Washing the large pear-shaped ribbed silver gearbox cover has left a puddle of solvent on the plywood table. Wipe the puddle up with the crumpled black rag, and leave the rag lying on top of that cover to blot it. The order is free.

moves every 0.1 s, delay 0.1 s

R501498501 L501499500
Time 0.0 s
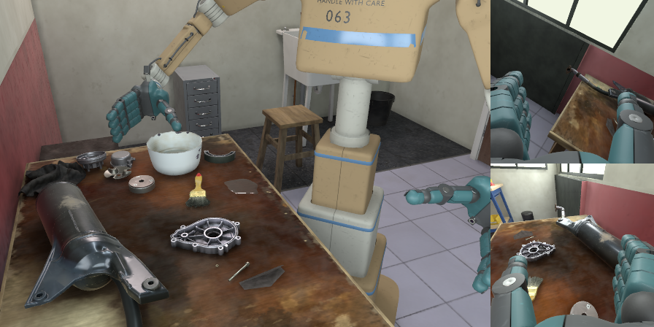C528 R421620542504529404400499495156t500404681i543593684m514593684r486593684l457593684e471549643 L595620407420512441442458570156t500597680i543407683m514407683r486407683l457407683e676593521

R501501501 L501502501
R502508500e500511499 L501508501e499510500
R502516500e500519500 L502516501e500519499
R501519500e499522500 L502521500e500523499
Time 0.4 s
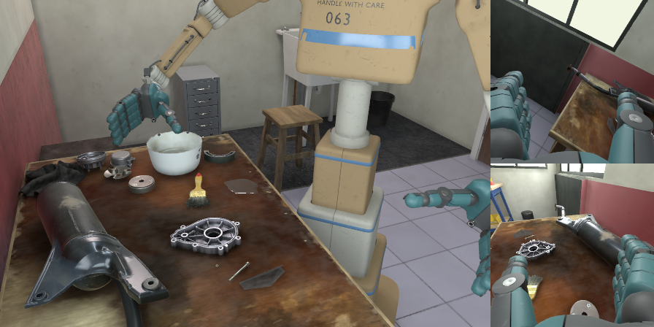C528 R421625542504529404400499495156t500404681i543593684m514593684r486593684l457593684e471553643 L595625407420513441442459570156t500597680i543407683m514407683r486407683l457407683e675597521

R501516501e499519500 L501517500e500521499
R502511501e499513500 L501511500e500514499
hold
hold
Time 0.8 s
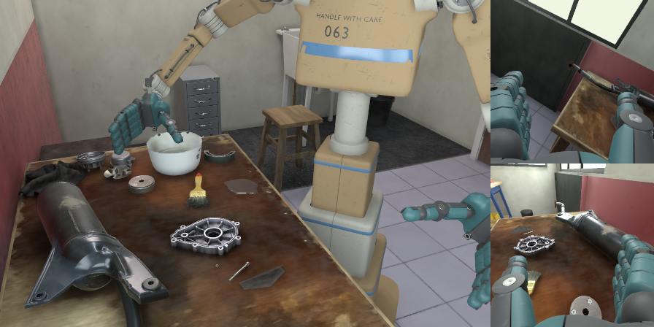C528 R421630542505529404400499495156t500404681i543593684m514593684r486593684l457593684e471559643 L595630407420512441442458570156t500597680i543407683m514407683r486407683l457407683e676603521

hold
hold
hold
R491497501502503503500t500504500i500496500m500496500r500496500l500496500
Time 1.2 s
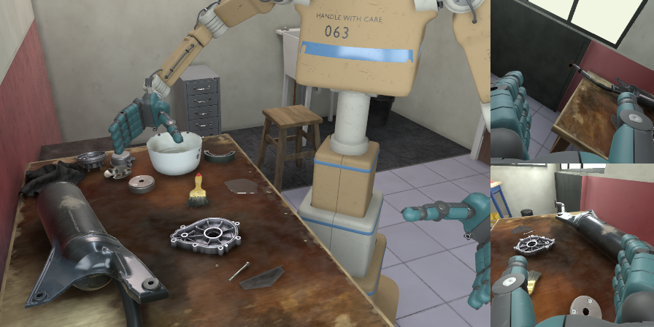C528 R421630542504529404400499495156t500404681i543593684m514593684r486593684l457593684e471559643 L595630407420512441442459570156t500597680i543407683m514407683r486407683l457407683e676603521

R479495501505507506500t500509500i500490500m500490500r500490500l500490500
R469494501508510508500t500511500i500488500m500488500r500488500l500488500
R463493501510512509500t500510499i500489499m500489499r500489499l500489499
R461493501511513509500t500510499i500489500m500489500r500489500l500489500
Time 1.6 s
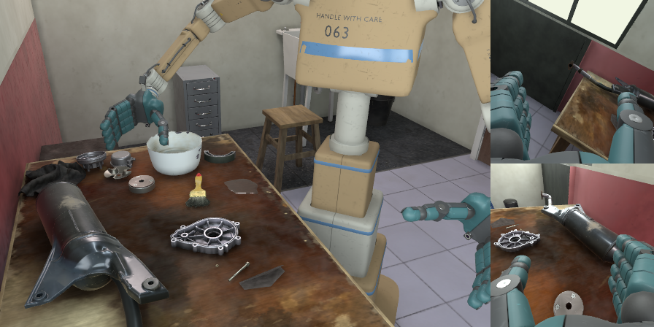C528 R408629542488539409401488508141t500414681i543581684m514581684r486581684l457581684e467551643 L595630407420512441442459570156t500597680i543407683m514407683r486407683l457407683e676603521

R462494502510513508500t500510499i500489500m500489500r500489500l500489500
R467494502508512507500t500510499i500488500m500488500r500488500l500488500
R474494501506510506500t500511500i500489500m500489500r500489500l500489500
R486496500503506503500t500511500i500489500m500489500r500489500l500489500
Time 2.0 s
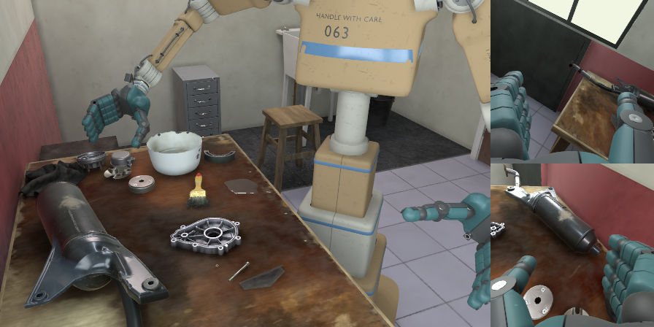C528 R393627543469548418405476522118t500425681i543568684m514568684r486568684l457568684e462545641 L595630407420512441442459570156t500597680i543407683m514407683r486407683l457407683e676603521

Rt500511500i500489500m500489500r500489500l500489500
R501498501500501501500t500511500i500489500m500489500r500489500l500489500
Rt500511500i500489500m500489500r500489500l500489500
Rt500511500i500488500m500488500r500488500l500488500
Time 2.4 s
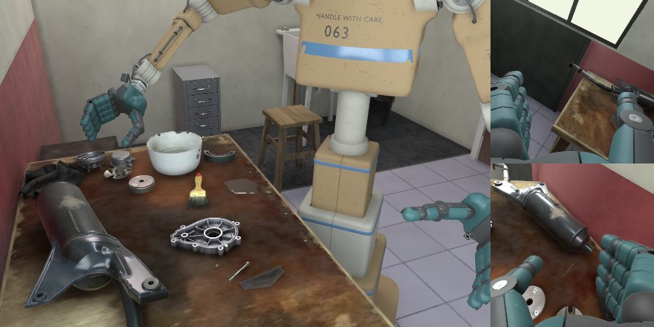C528 R391627542467548419406475524095t500436681i543556684m514556684r486556684l457556684e462545641 L595630407420512441442459570156t500597680i543407683m514407683r486407683l457407683e676603521

Rt500511500i500495500m500495500r500495500l500495500
Rt500511500i500495500m500495500r500495500l500495500
R502497501t500502500i500499500m500499500r500499500l500499500
R503495502t500507499i500495499m500495499r500495499l500495499
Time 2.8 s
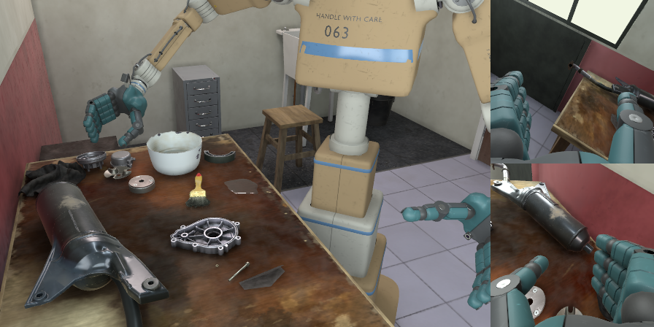C528 R391627542467548419406475524078t500445681i543549684m514549684r486549684l457549684e462545641 L595630407420513441442459570156t500597680i543407683m514407683r486407683l457407683e676603521

Rt500503500i500497500m500497500r500497500l500497500
Rt500505500
R502497500t500505500i500498500m500498500r500498500l500498500
Rt500512498i500495499m500495499r500495499l500495499
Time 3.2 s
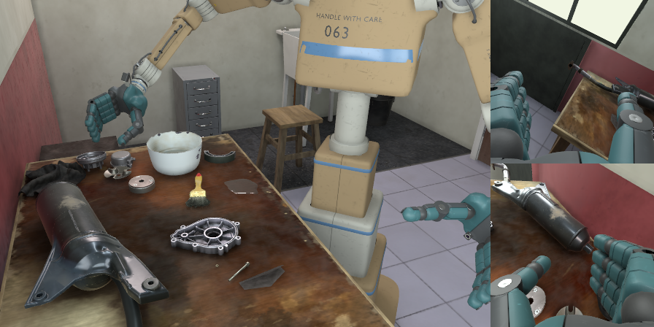C528 R392626543467548419406475524071t500449680i543546684m514546684r486546684l457546684e462544641 L595630407420512441442459570156t500597680i543407683m514407683r486407683l457407683e676603521

Rt500502500i500500499m500500499r500500499l500500499
R498498501500501501500i500501500m500501500r500501500l500501500
R490499501501503503500
R479501502502505505500
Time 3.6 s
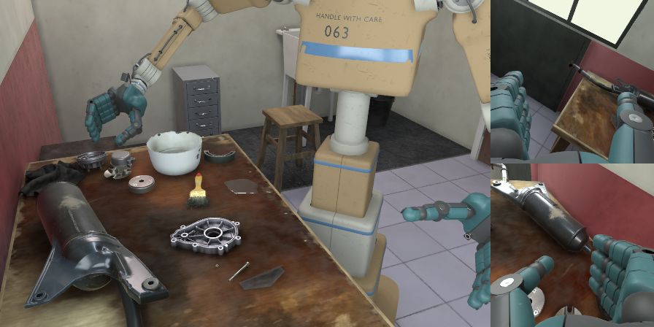C528 R389627543464548420407473525067t500452680i543546683m514546683r486546683l457546683e462545641 L595630407420512441442459570156t500597680i543407683m514407683r486407683l457407683e676603521

R469503504503508507500t500498500
R459504506505511510500
R453506507506514511500
R450509508507516511500
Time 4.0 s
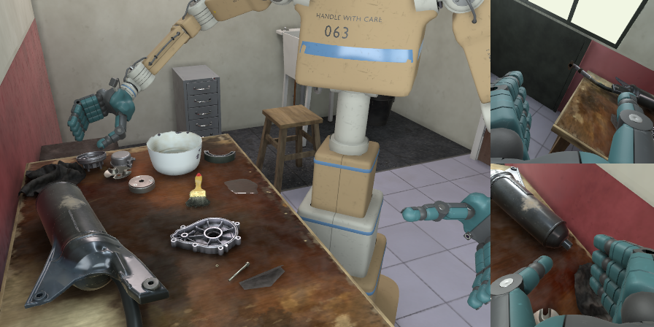C528 R371629545447547430416460537069t500451680i543546683m514546683r486546683l457546683e462554636 L595630407420513441442459570156t500597680i543407683m514407683r486407683l457407683e676603521

R450512510508518510500
R453515510510519508500
R459518509511520506500
R467521507511520504500
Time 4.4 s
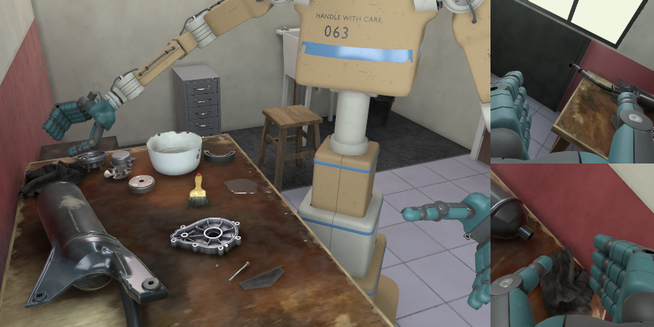C528 R350636549425548453433445550069t500451680i543546683m514546683r486546683l457546683e461568624 L595630407420513441442459570156t500597680i543407683m514407683r486407683l457407683e676603521

R476522504511518502500
R484522500511516500500
R492521497510514499500
R499519495509512497500
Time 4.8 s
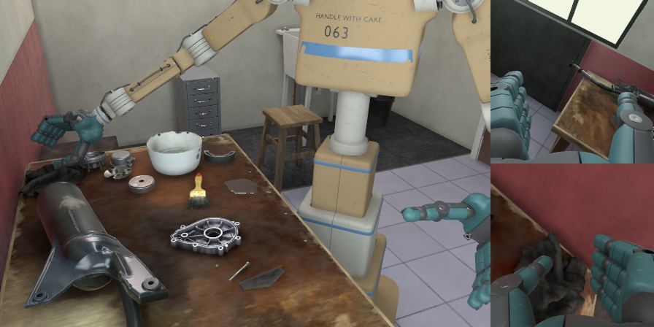C528 R341647550417552480446436555069t500451680i543546683m514546683r486546683l457546683e460579606 L595630407420513441442459570156t500597680i543407683m514407683r486407683l457407683e676603522

R503515494508510497500
R504511494507507497500
R504507496505505498500
R503502498502503499500
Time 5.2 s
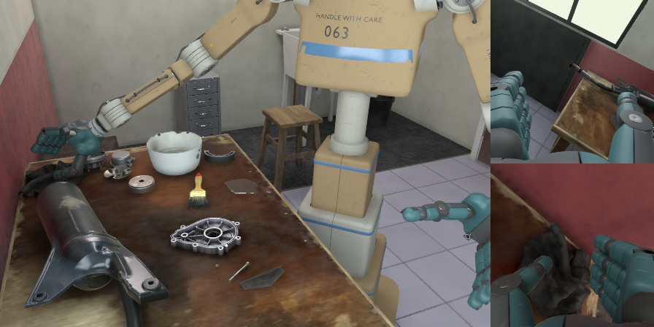C528 R342653548418557495450433554069t500451680i543546683m514546683r486546683l457546683e460583595 L595630407420513441442459570156t500597680i543407683m514407683r486407683l457407683e676603522

hold
hold
R501499501
R501501500
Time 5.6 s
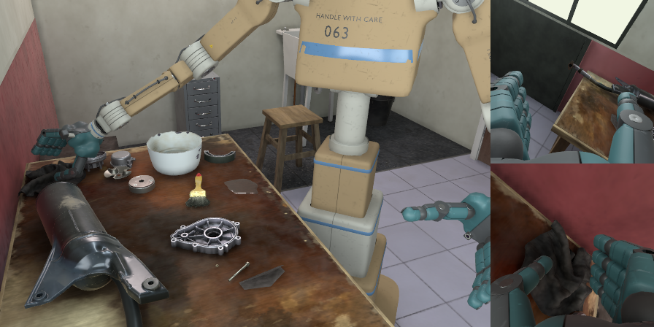C528 R342653548418557496450433555069t500451680i543546683m514546683r486546683l457546683e460583594 L595630407420512441442459570156t500597680i543407683m514407683r486407683l457407683e676603522

R502503500
R502503500
R502503500
R502503500
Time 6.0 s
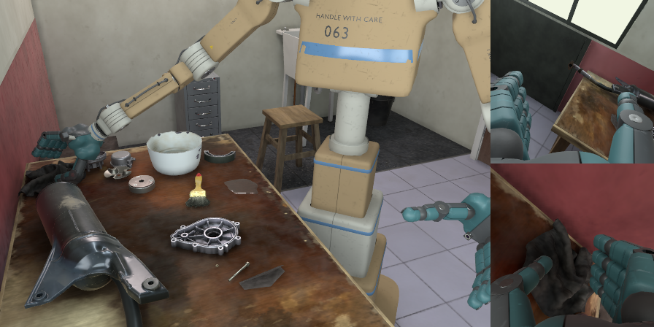C528 R342656547418557496450433555069t500451680i543546683m514546683r486546683l457546683e460584592 L595630407420513441442459570156t500597680i543407683m514407683r486407683l457407683e676603522

R502503501
R501503501
R501503500
R501503500
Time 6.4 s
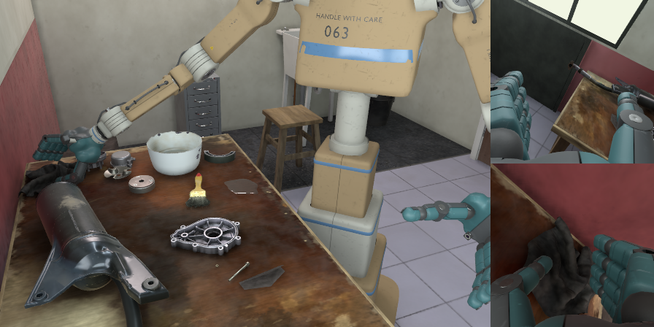C528 R342658547418557495450433555069t500451680i543546683m514546683r486546683l457546683e461585590 L595630407420512441442459570156t500597680i543407683m514407683r486407683l457407683e676603522

R502504501
R502503500
R502503500
R502503500
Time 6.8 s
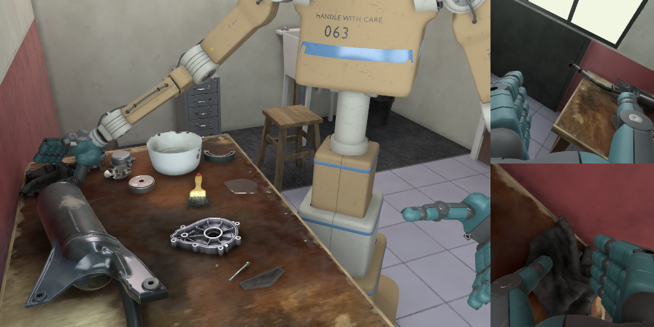C528 R342661547418557495450433555069t500451680i543546683m514546683r486546683l457546683e461585588 L595630407420512441442459570156t500597680i543407683m514407683r486407683l457407683e676603522

R502503501
R501504501
R501497501
hold
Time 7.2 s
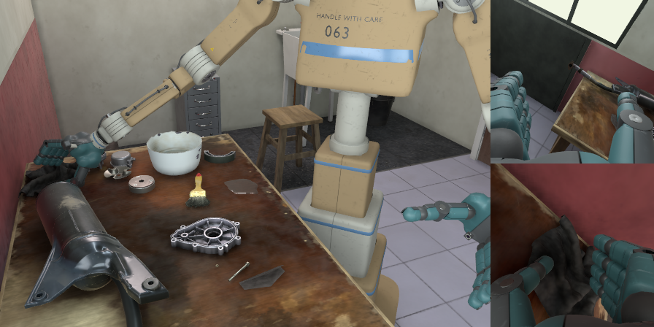C528 R343662547418557495450433555067t500453680i543546683m514546683r486546683l457546683e461585587 L595630407420513441442458570156t500597680i543407683m514407683r486407683l457407683e676603522

Rt500496501
hold
R502497501
Rt500497500
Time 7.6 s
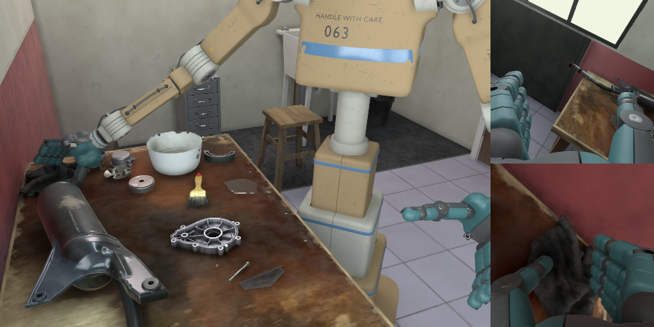C528 R342661547418557495450433555069t500451680i543546683m514546683r486546683l457546683e461585587 L595630407420512441442459570156t500597680i543407683m514407683r486407683l457407683e676603522

R501498502t500499500
R500498503t500504499i500499500m500499500r500499500l500499500
R499499503t500502500
R499499504t500505500i500495500m500495500r500495500l500495500
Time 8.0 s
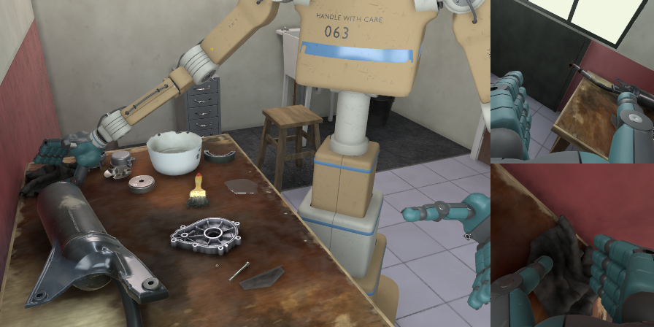C528 R342662548418557495450433555067t500453680i543546683m514546683r486546683l457546683e461585587 L595630407420512441442459570156t500597680i543407683m514407683r486407683l457407683e676603522

R500499503t500505500
R499500503i500495500m500495500r500495500l500495500
R499500503t500505500i500495500m500495500r500495500l500495500
R499499503t500505500i500495500m500495500r500495500l500495500
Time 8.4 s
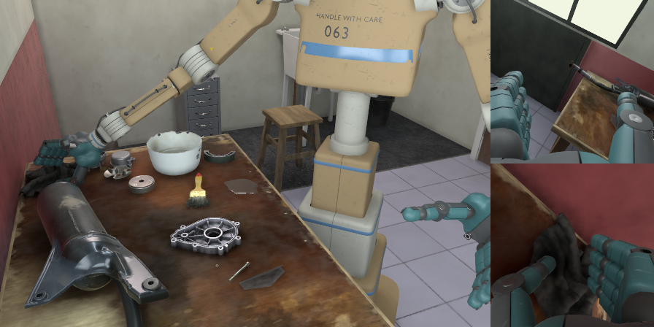C528 R341663549418557495450433555057t500458680i543541683m514541683r486541683l457541683e460585586 L595630407420512441442459570156t500597680i543407683m514407683r486407683l457407683e676603522

R499499503i500495500m500495500r500495500l500495500
R499500503t500504500i500495500m500495500r500495500l500495500
R500500503t500504500i500495500m500495500r500495500l500495500
R500500503t500504500i500495500m500495500r500495500l500495500
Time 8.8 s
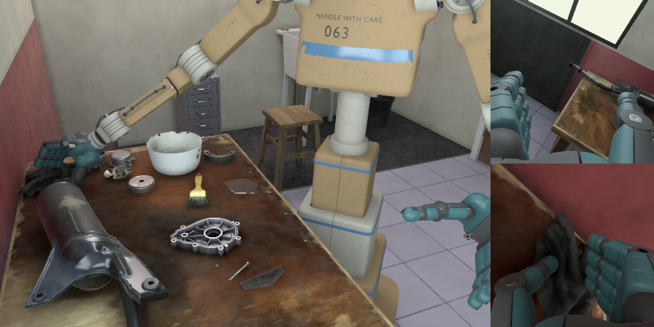C528 R340663550418557495450433555047t500462680i543535683m514535683r486535683l457535683e460585584 L595630407420513441442459570156t500597680i543407683m514407683r486407683l457407683e676603522

R499500504t500504500i500495500m500495500r500495500l500495500
R499499503t500504500i500495500m500495500r500495500l500495500
R500499503t500504500i500495500m500495500r500495500l500495500
R501500502t500504500i500495500m500495500r500495500l500495500
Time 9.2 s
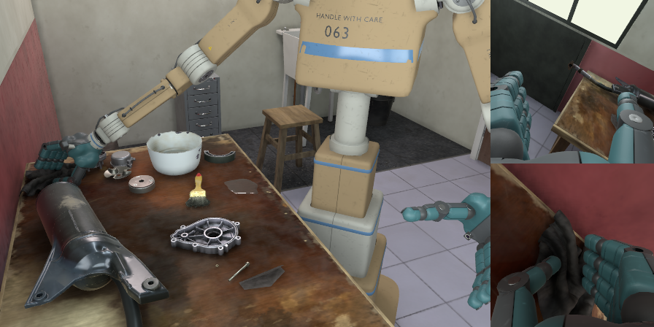C528 R339664551418557495450433555036t500467680i543529683m514529683r486529683l457529683e459584583 L595630407420513441442459570156t500597680i543407683m514407683r486407683l457407683e676603522

R501500501t500504501i500495500m500495500r500495500l500495500
R502499500t500503501i500495500m500495500r500495500l500495500
R502499500t500503501i500495500m500495500r500495500l500495500
R502500501t500504500i500495500m500495500r500495500l500495500
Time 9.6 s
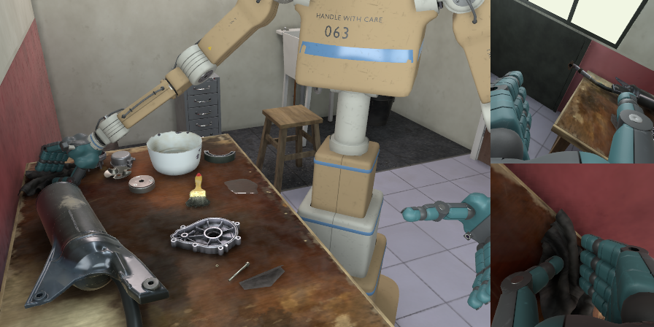C528 R339665551418557495450433555026t500472680i543524683m514524683r486524683l457524683e459584581 L595630407420512441442459570156t500597680i543407683m514407683r486407683l457407683e676603522

Rt500504500i500495500m500495500r500495500l500495500
Rt500504500i500497500m500497500r500497500l500497500
Rt500504499
R501498500t500511496i500495498m500495498r500495498l500495498
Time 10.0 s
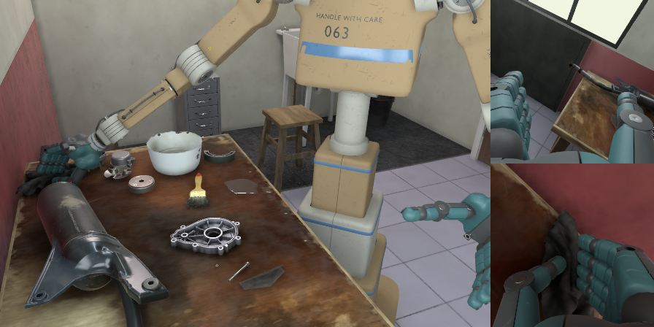C528 R339666551418557495450433555017t500477680i543520683m514520683r486520683l457520683e459584581 L595630407420513441442459570156t500597680i543407683m514407683r486407683l457407683e676603522

Rt500518493i500492497m500492497r500492497l500492497
Rt500518493i500492497m500492497r500492497l500492497
R502495501i500494498m500494498r500494498l500494498
R502494501t500509497i500495499m500495499r500495499l500495499
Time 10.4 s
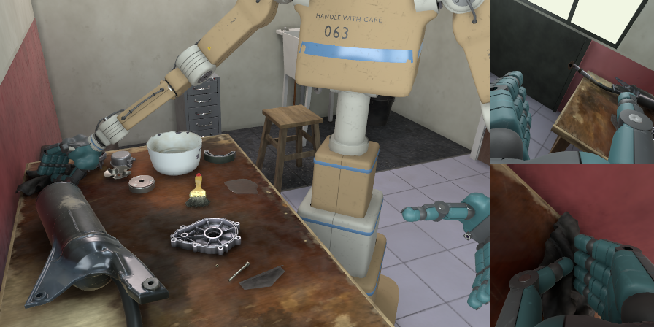C528 R339666551418557496450433555000t500490675i543513681m514513681r486513681l457513681e459584580 L595630407420512441442459570156t500597680i543407683m514407683r486407683l457407683e676603522

R502494501
Rt500507497i500495499m500495499r500495499l500495499
Rt500508497i500495499m500495499r500495499l500495499
Rt500509497
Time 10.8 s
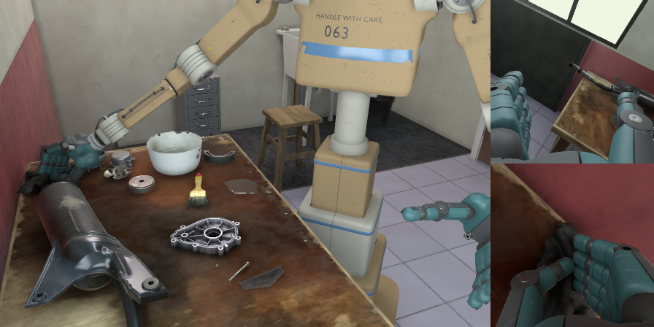C528 R339665551418557496450433555000t500490675i543512682m514512682r486512682l457512682e459584581 L595630407420513441442459570156t500597680i543407683m514407683r486407683l457407683e676603522

R502495500i500495499m500495499r500495499l500495499
R502491501500499501500
R501484502499497503500t500510496i500494498m500494498r500494498l500494498
R502475503498496504500
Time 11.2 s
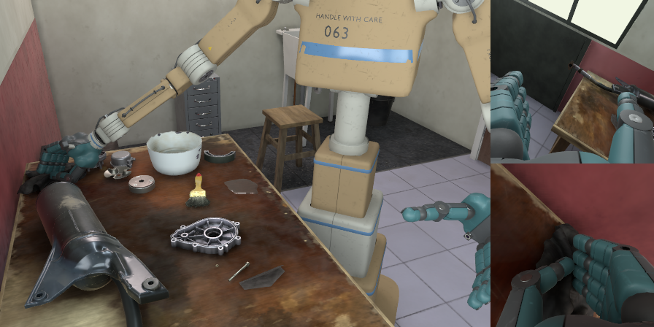C528 R339662551417556494450432554000t500490676i543512682m514512682r486512682l457512682e460584586 L595630407420512441442459570156t500597680i543407683m514407683r486407683l457407683e676603522

R503465502498498504500i500494498m500494498r500494498l500494498
R507459501498500502500
R513459500499501500500i500494498m500494498l500494498
R519465501501502498500t500511496r500494498
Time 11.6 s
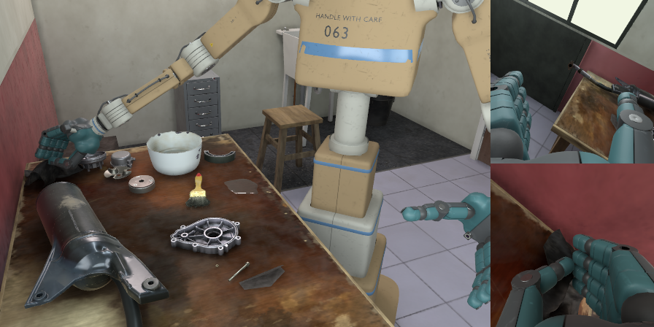C528 R342647551416553492452432555000t500490676i543512682m514512682r486512682l457512682e460581603 L595630407420512441442459570156t500597680i543407683m514407683r486407683l457407683e676603522

R523475501502502496500
R520485502503502496500t500511495i500494498m500494498l500494498
R510493502t500511495i500493498m500493498r500493498l500493498
R503498501
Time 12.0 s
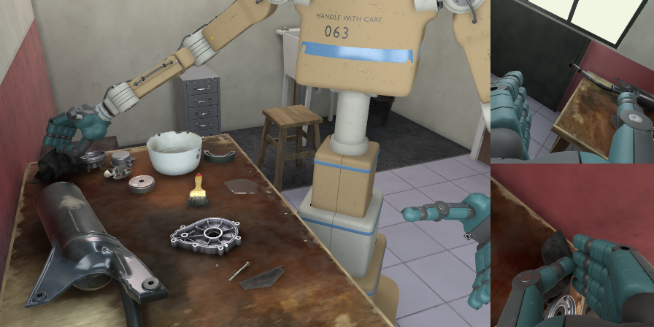C528 R349640552418557496450432554000t500490676i543512683m514511683r486512683l457511683e460577611 L595630407420512441442458570156t500597680i543407683m514407683r486407683l457407683e676603522

hold
R501498500t500512495i500493497r500493497
Rm500493497l500493497
R502494501e500498498 L502496501e499497499
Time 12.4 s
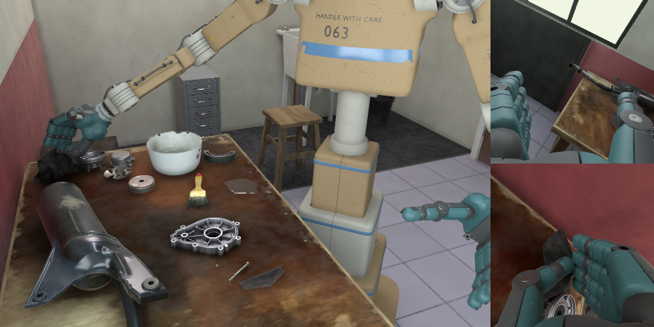C528 R349640552418557496450432554000t500490677i543511683m514511683r486511683l457511683e460577611 L595630407420512441442459570156t500597680i543407683m514407683r486407683l457407683e676603522

R502488501e500491498 L502489501e498491499
R501480501e499483497 L501481500e498483498
R501474500e499478498 L501475500e499479498
R501470500e498476499 L502472500e501478498
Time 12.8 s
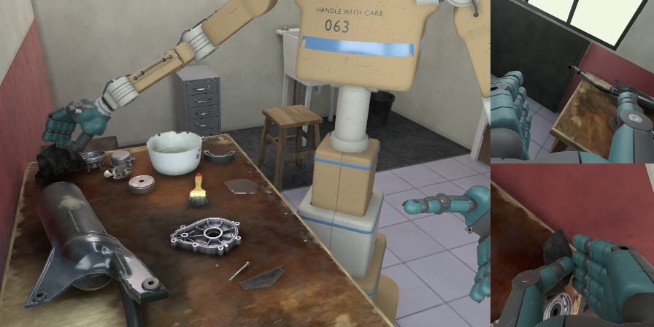C528 R349633552418557496450432554000t500490677i543511683m514511683r486511683l457511683e460570611 L595623407420512441442459570156t500597680i543407683m514407683r486407683l457407683e676596522

R501473501e498478499 L502475501e500479499
R501477500e500481497 L502479501e498480499
R502479500e500481497 L501479500e497481499
R502480500e500482496 L501481500e497481498
